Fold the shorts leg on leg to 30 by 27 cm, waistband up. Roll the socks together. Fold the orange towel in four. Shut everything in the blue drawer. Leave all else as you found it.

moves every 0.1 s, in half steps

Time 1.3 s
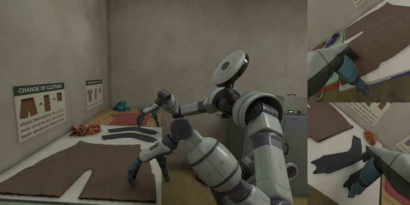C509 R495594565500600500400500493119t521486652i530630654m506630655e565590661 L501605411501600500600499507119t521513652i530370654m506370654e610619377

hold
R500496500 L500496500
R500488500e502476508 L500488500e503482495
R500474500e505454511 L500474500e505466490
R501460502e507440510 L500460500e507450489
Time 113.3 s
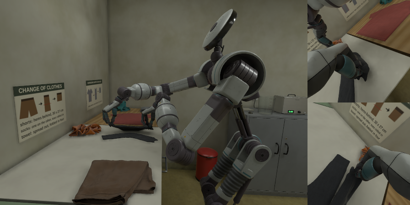C509 R424591562502600500408502462000t521548653i530564655m506562654e533533647 L495596566498600501591502458000t521453653i530437655m506439654e538596455

R500504471 L507486467499508498500
R500506471 L507488460499508498500
R499506469 L506490458500508500500e500494452
R499508469 L505494455500510500500
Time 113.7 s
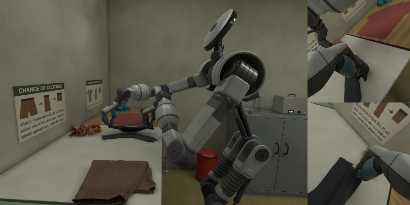C509 R423592556502600500408502462000t521548653i530564655m506562654e530535644 L496593559499600501588502453000t521453653i530437655m506439654e538595447

R497506470 L503496455499508498500
R499508469 L503500455499506498500
R498510471 L502504458499506498500
R499510475 L500508458
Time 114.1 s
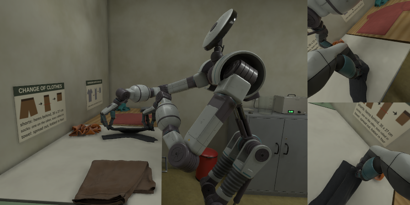C509 R423594550502600500408502462000t521548653i530564655m506562654e528537641 L497593550499600501586501449000t521453653i530437655m506439654e540594437

R498512478 L501512460500504500500
R499514477 L500514465
R498516480e490504488 L501516468500502500500
R499516482 L500516471
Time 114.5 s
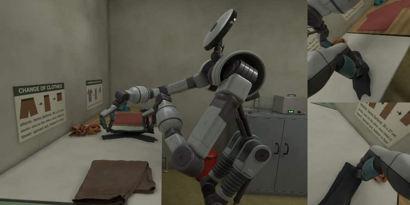C509 R423597545502600500408502462000t521548653i530564655m506562654e526538638 L497596543499600501585501447000t521453653i530437655m506439654e543594429

R497516482501500502500 L501520475
R499520484 L499522475e516496464
R500520485 L500524479
R498518488 L501524481
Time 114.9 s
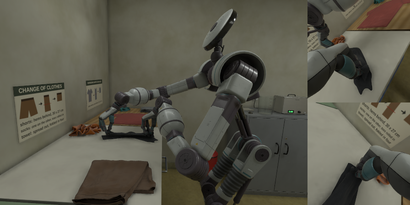C509 R423600542501600501408501462000t521548653i530564655m506562654e525540635 L497600538499600501585501447000t521453653i530437655m506439654e546594422

R498518488 L501524483
R500516492 L500522485
R500510494
R499504498 L501506498
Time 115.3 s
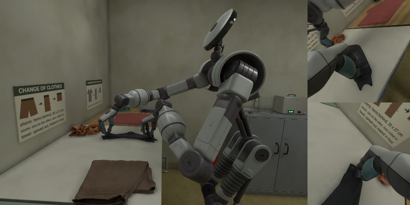C509 R423603540501600501408501462000t521548653i530564655m506562654e525541634 L497604535499600501585501447000t521453653i530437655m506439654e549594419

hold
hold
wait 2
R501504502 L499502502
R502506506 L498504507
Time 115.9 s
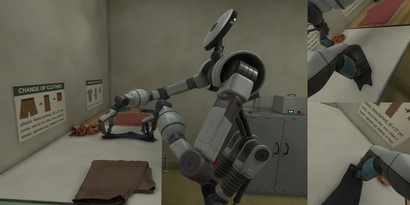C509 R423603540501600501408501462000t521548653i530564655m506562654e525542634 L497604535499600501585501447000t521453653i530437655m506439654e549594419

R502508508 L497504509500502500500
R504508507 L495504510
R504508507499500498500 L496504507
R502508506 L498504507
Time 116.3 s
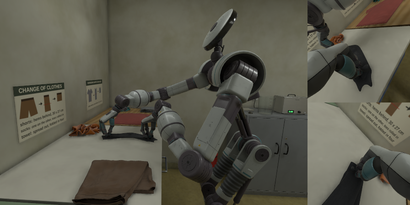C509 R423605542502600500408502462000t521548653i530564655m506562654e526542635 L496605537499600501584501446000t521453653i530437655m506439654e549595420

R501504504 L499502504502500501500
R501502502 L499502502
hold
hold
hold
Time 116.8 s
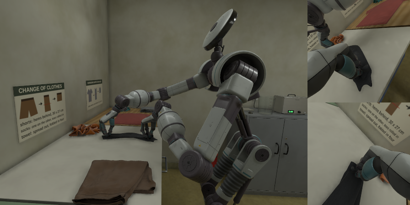C509 R423605542502600500408502462000t521548653i530564655m506562654e526542635 L496605538498600502584502446000t521453653i530437655m506439654e549595420

Rt505532486i498478490m500493496 Lt505468486i498522490m501507496
Rt502511494i500501499m500507499 Lt502488494i499503497m500493499
Rt501486499i499518500m500518501 L501500498t501513500i499482501m500482501
R499498498t500477500i498524500m500524501 L501500498498500501500t500522500i499479499m500477501
Rt501472501i498523499 Lt501526501i500473499m501481500
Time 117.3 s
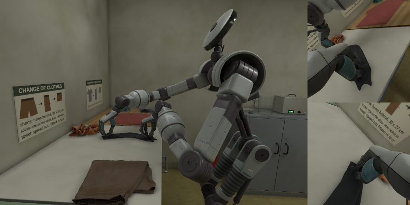C509 R423605542502600500408502462008t522545652i530573655m506573654e526542635 L496605537498600502584502446008t521456652i530429655m506427654e549595420

R498498499t500485501i500514499m500514500 L502498499t500515500i500484499m500485500
Rt500495500i500505499m500507500 Lt500504500i500492500m500492500
Rt500501500 Li500499501
R499500498t500501500 L502500499
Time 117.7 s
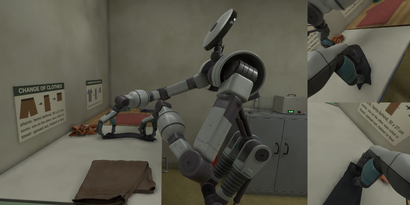C509 R423605542502600500408502462046t522524653i530591654m506591654e526542635 L496605537498600501584502446047t521476653i530408654m506409654e549595420

R499500498502500499500 Li500501500
R498498499 L501498498
L501498498
hold
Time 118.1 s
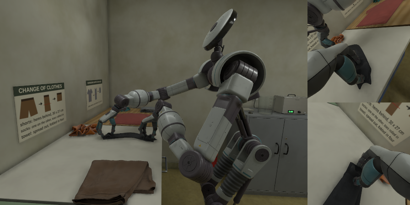C509 R423605542502600501408502462046t522525653i530591654m506591654e525542634 L497605537498600501584502446046t521475653i530409654m506409654e549595420

hold
hold
R500474500501500502500 L502494499
R498448501 L502486499
R499428502499502502500e494466514 L502480499
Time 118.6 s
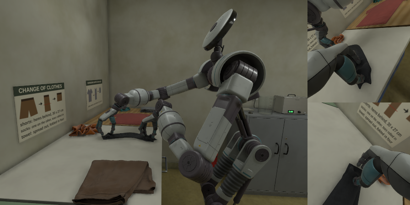C509 R423602542501600501408502462046t522525653i530591654m506591654e525540635 L497604537498600501584502446046t521475653i530409654m506409654e549595420

R502434508 L503480497499500498500
R506436519498504501500 L505480496
R511438530500504500500 L505480496
R521442548500506500500 L508482498
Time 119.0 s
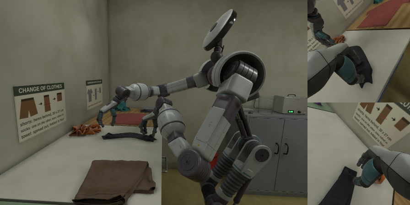C509 R424587545500600500407501464046t522525653i530591654m506591654e525534639 L498600536499600501584501446046t521475653i530409654m506409654e547594421

R529444562500506500500 L509482495
R538452578500506500500e548468563 L512482492
R541456588498506501500e558468568 L512484490
R545468595500506500500e569472569 L513488488
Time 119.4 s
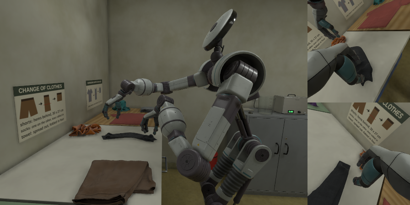C509 R430577560499600500405500468046t522525653i530591654m506591654e535528651 L500596535499600501584502446046t521475653i530409654m506409654e547594420

R546478597500506500500e572476566 L512492486
R544486593500506500500e573478562 L512492486
R539494582e565482551 L511494488
R526496551 L507496494
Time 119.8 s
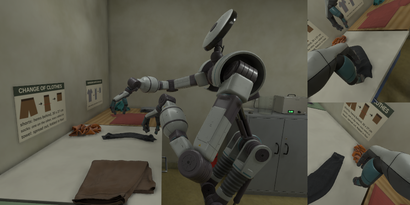C509 R438573576499600500404499472046t522525653i530591654m506591654e549524664 L502595532499600501584501446046t521475653i530409654m506409654e548594418

hold
R500502500 L500502500
hold
hold
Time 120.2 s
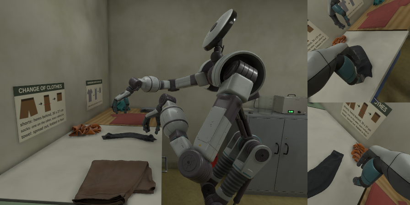C509 R440573580499600500404499472046t522525653i530591654m506591654e551524665 L502594532499600501584501446046t521475653i530409654m506409654e548594418

R521502529497496505500 L500504500t500497500i500503500m500503500
R543502560497490509500 L498508501t500496500i500502500m500501500
R563506586493486512500 L499510502t501485497i500509498m500504499
R574506587492484515500 L499510504t500499500i500502500m500501500
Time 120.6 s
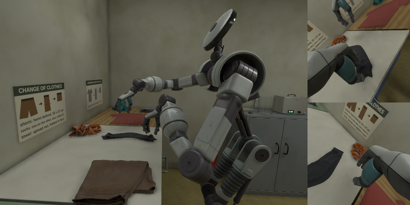C509 R445573588495600499406495468046t522525653i530591654m506591654e564521672 L502595532499600501584501446041t521472653i530412654m506411654e549594418

R586512579492482517500 L499514502t500494499i500504500m500502500e502498493
R594516562492480517500 L496514501t501487497i500509498m500505499
R601522545490476515500 L496514499501500502500t500503501i500499501m500499501
R605528531488472516500 L496516501i500495501m500499501
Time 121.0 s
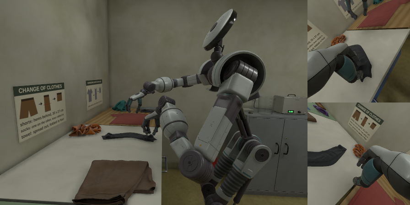C509 R465576602483598491413481454046t522525653i530591654m506591654e591513682 L501598532499600501584502446022t522460651i530420653m506415653e549594417

R606534520489472514500 L496514501m500498501
R602536513489476512500 L496512501
R588536507490480509500 L496510501t500502500
R574534503492482509500 L496510501
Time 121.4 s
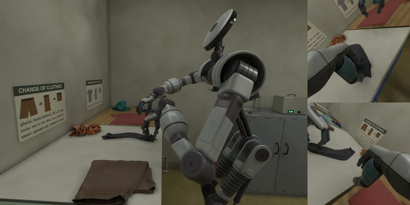C509 R483582605477596482424471443046t522525653i530591654m506591654e609502685 L501600532498600501584502446037t521470653i530413655m506413654e551594416

R554524500493486506500 L498506501
R529514500
L500502500
hold
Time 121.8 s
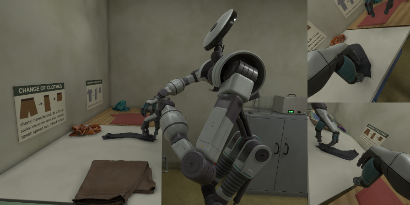C509 R492586605474594477429466438046t522525653i530591654m506591654e614499685 L501602532498600501584502446038t521471653i530413655m506413654e551594416

hold
R500500500
L497508503
L493520506501498502500
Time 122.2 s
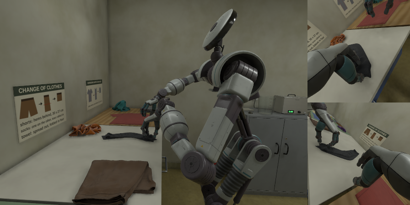C509 R492586605475594477429466438046t522525653i530591654m506591654e614499685 L500602533498600501584502446038t521471653i530413655m506413654e551594416

L490528509
L490528509
L492520507
L497514503
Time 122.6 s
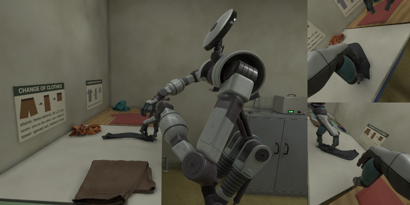C509 R492586605475594477429466438046t522525653i530591654m506591654e614499685 L499606534497600501585503447038t521472653i530414654m506413654e552595417

hold
L500510500
L500508500
hold
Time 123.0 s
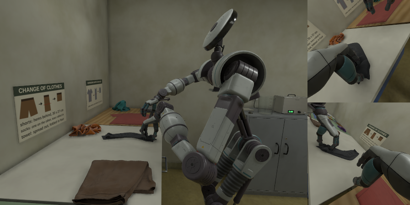C509 R492586605475594477429466438046t522525653i530591654m506591654e614499685 L499606534497600501585503447038t521472653i530414654m506413654e552596417

L500506500m500499501
Li500498501
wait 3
Lt501499500i500502500m500501500
Lt500495500i500506500m500505500
Li500506500
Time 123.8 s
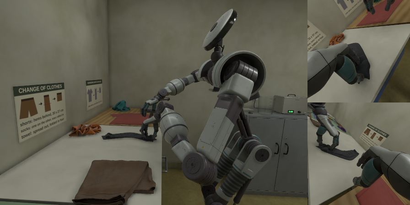C509 R492586605475594477429466438046t522525653i530591654m506591654e614499685 L499606534497600501585503447037t521471653i530414655m506414654e553596417

Li500507500m500505500
Lt500496500i500507499m500505500
Lt500496500i500507499m500505500
Li500507500m500505500
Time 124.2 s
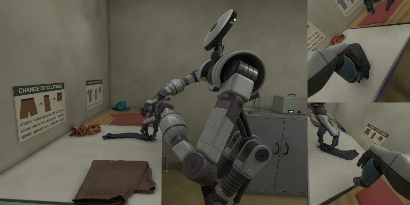C509 R492586605475594477429466438046t522525653i530591654m506591654e614499685 L498606535497600502585504447023t521465653i530423655m506421654e553596417

L500508500t500496500m500505500
Lt500496500i500505500m500505500
Lt500496500i500507499m500505500
L501508498t500496500i500507499m500505500
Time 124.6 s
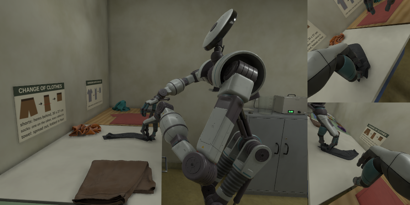C509 R492586605475594477429466438046t522525653i530591654m506591654e614499685 L498606535497600502585504447013t521461653i529428655m506427654e553596417

Lt500495500i500506500m500504500
Lt500495500i500505500m500504500
Lt500495500m500504500
Lt500494499i500500499m500504500
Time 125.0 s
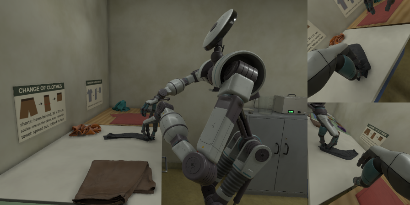C509 R492586605475594477429466438046t522525653i530591654m506591654e614499685 L498606535497600502585504447005t521458654i530433655m506432654e553596417

L502506499t500493499m500505500
Lm500505500
L500508500t500499500m500505500
Lt501493498i500504499m500502499
Lt502478493i500513496m501506497
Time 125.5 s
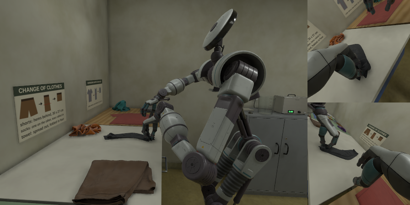C509 R492586605475594477429466438046t522525653i530591654m506591654e614499685 L498606535497600501585503447002t521456654i530432654m506436655e552596417

L501506498t504466486i499520491m501510494
Lt505462483i499523489m501512493
L502508499
Lm501512494
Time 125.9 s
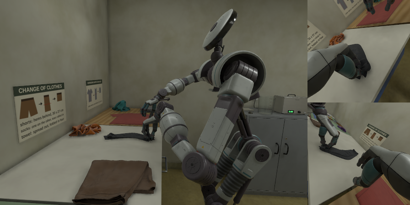C509 R492586605475594477429466438046t522525653i530591654m506591654e614499685 L498606534497600501585503447000t521454653i529434654m506437654e552596417

hold
L500506500i499523489
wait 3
L502508499
hold
hold
